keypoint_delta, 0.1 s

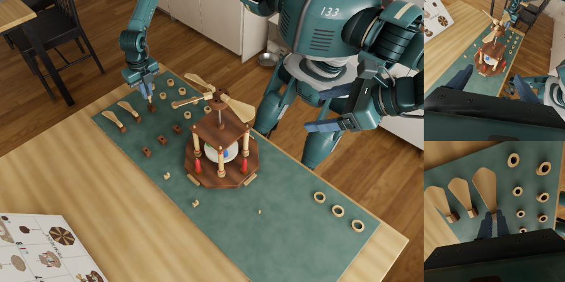R -256 745 784, 0 100 0, 75 0 66, 11. L 204 496 454, -69 62 38, 47 -1 88, 90. Base. Camera 833, -4 79 61, 100 5 0

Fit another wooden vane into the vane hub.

R519459488506500514494500493 L500500500
